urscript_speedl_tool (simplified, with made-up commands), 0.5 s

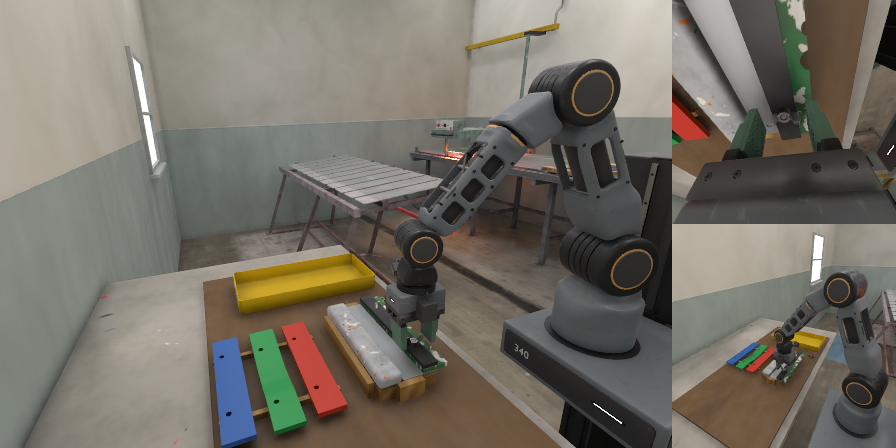R 136 410 585, 0 100 0, 94 0 34, 51. Base. Camera 1404, -1 30 95, 100 3 0

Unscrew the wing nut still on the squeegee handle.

speedl(in_tool([0.004, 0.000, -0.005, 0.00, 0.00, 1.45]), a=5)
rq_move(116)
set_base([0.000, 0.000, 0.000])
